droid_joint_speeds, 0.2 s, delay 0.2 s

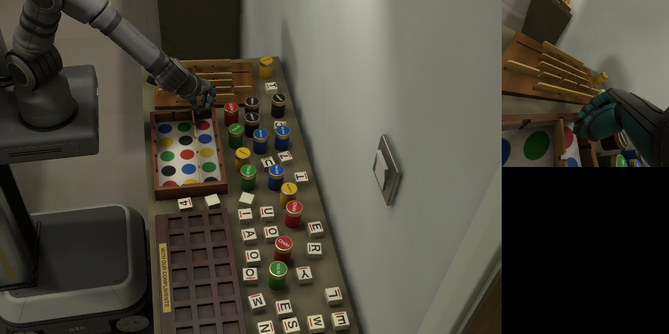R joints 42 18 20 120 52 38 -107, 448 -51 63, 2 2 -100, 73 68 3, 12, tips 12 27 105, 18 51 106, 3 51 105. Torso joints 489. Base. Camera 338 -1231 1139, 14 66 -74, 98 -18 3

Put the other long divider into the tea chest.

[-0.21, 0.23, 0.10, -0.31, -0.33, 0.27, -0.13, 0.85, 0.000, 0.000, 0.000, 0.000, 0.000, 0.000, 0.000, 0.000, 0.000, 0.000, 0.000, 0.000, 0.00]
